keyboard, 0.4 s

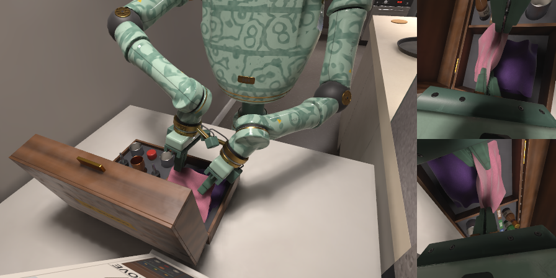R -106 478 458, -26 96 -11, -42 -22 -88, 2. L -37 511 402, -59 80 -12, 39 41 83, 3. Base. Camera 584, -3 64 77, 100 5 0

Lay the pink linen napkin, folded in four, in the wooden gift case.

R> d4 f7 w7 x2 L> d2 f4 w6
